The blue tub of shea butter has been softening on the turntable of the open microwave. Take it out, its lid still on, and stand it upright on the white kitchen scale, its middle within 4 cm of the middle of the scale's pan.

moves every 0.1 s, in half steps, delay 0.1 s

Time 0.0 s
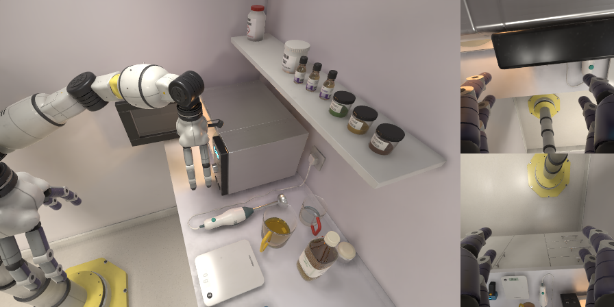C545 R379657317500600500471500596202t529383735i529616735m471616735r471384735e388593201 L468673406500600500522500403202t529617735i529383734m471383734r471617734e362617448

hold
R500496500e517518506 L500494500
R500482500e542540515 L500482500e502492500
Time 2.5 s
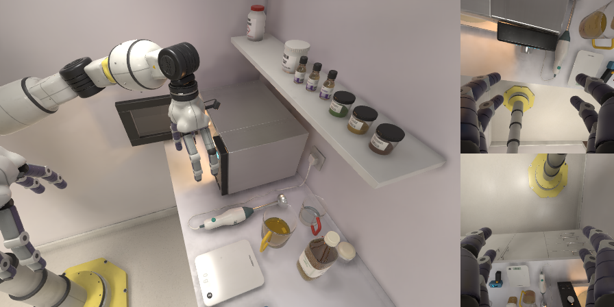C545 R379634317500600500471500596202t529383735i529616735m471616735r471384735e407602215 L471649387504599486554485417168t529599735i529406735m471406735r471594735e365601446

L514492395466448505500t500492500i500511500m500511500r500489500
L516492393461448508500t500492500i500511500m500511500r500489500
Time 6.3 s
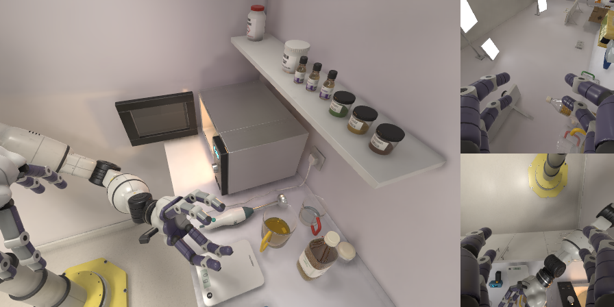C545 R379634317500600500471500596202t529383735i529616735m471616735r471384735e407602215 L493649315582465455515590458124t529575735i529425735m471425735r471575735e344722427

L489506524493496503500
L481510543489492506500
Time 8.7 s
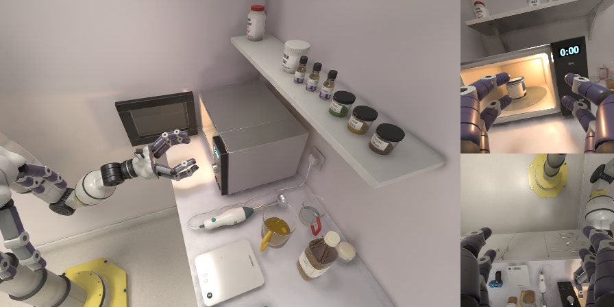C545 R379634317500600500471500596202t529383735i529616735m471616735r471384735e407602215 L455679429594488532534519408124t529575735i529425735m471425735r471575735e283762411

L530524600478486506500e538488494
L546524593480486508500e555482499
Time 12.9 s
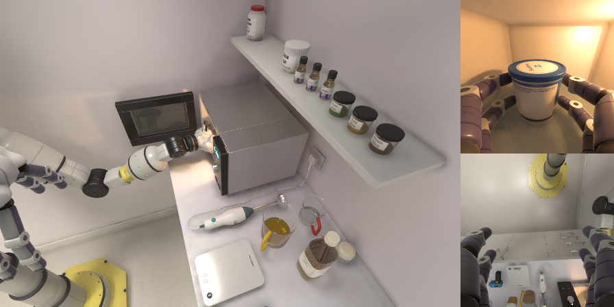C545 R379634317500600500471500596202t529383735i529616735m471616735r471384735e407602215 L511696482587510548548500412104t529563735i529434734m471438735r471562735e331735423

Lt500496499i500506500m500506499r500494499
Lt500485498i500521498m500521497r500480497
Lt500475496i500535494m500535493r500467493
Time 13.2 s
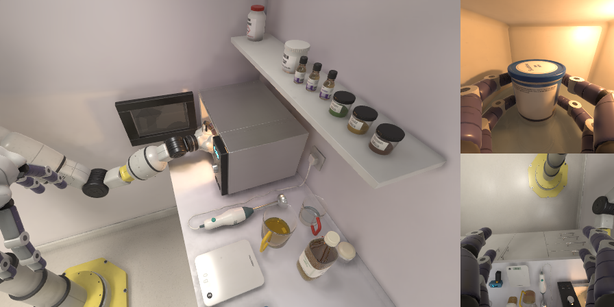C545 R379634317500600500471500596202t529383735i529616735m471616735r471384735e407602215 L511696482587510548548501412102t529562734i529434735m471439735r471559735e331735422

Lt500473495i500539493m500540491r500462491
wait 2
L498492500
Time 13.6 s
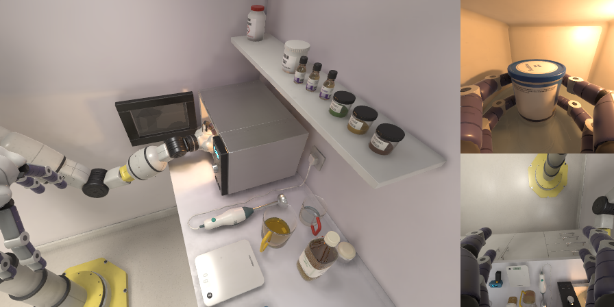C545 R379634317500600500471500596202t529383735i529616735m471616735r471384735e407602215 L511696482587510548548501412098t529560734i529436734m471440734r471558734e331735422

L498486500
L498480500
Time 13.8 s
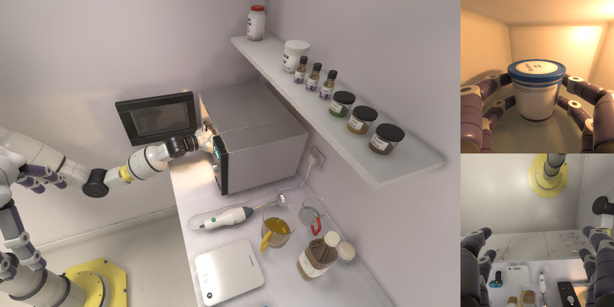C545 R379634317500600500471500596202t529383735i529616735m471616735r471384735e407602215 L511696482587511548548501412098t529560734i529436734m471440734r471558734e331735422

L500474500
hold
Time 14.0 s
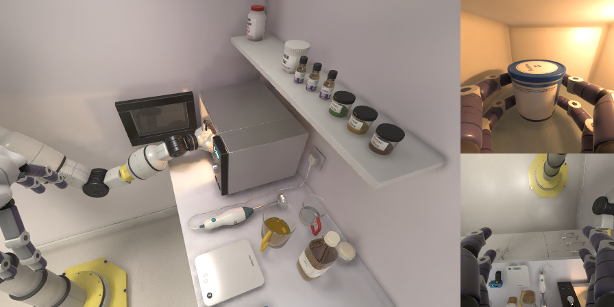C545 R379634317500600500471500596202t529383735i529616735m471616735r471384735e407602215 L511694482587511548548500412098t529560734i529436734m471440734r471558734e332735423

L500488498
hold
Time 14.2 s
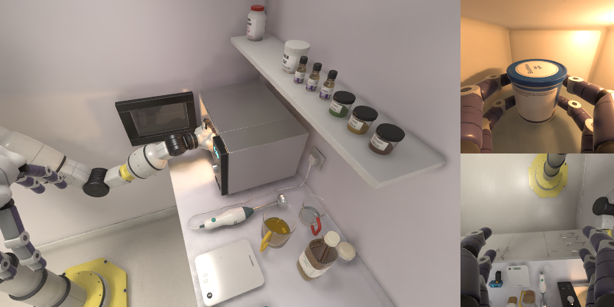C545 R379634317500600500471500596202t529383735i529616735m471616735r471384735e407602215 L511693482587511548548500412097t529560734i529437735m471440734r471558734e332734423

hold
hold
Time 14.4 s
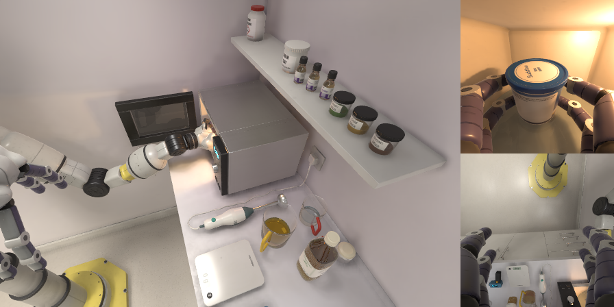C545 R379634317500600500471500596202t529383735i529616735m471616735r471384735e407602215 L511693482587511548548500412094t529559734i529439735m471440734r471558734e333734423

Li500533493
hold
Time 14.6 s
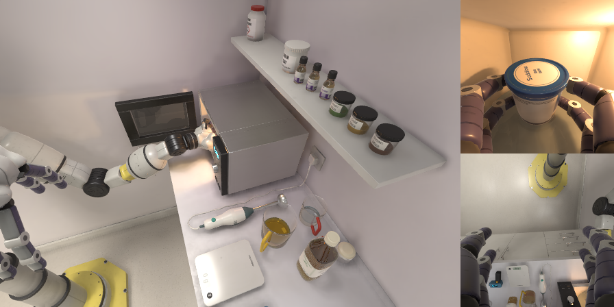C545 R379634317500600500471500596202t529383735i529616735m471616735r471384735e407602215 L511693482587511548548500412094t529559734i529440734m471440734r471558734e332734423

L498500500t500487498i500517498m500520497r500481497
Lt500501500i500500501m500501500r500499500
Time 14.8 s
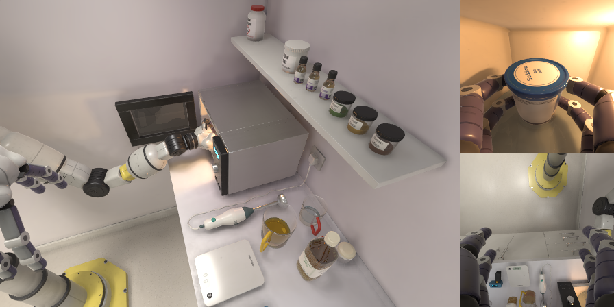C545 R379634317500600500471500596202t529383735i529616735m471616735r471384735e407602215 L511693482587510548548500412094t529559734i529439734m471440734r471558734e332734423

L500500500t500502500i500498500m500498500r500502500
L500500500t500504500i500496500m500496500r500504500
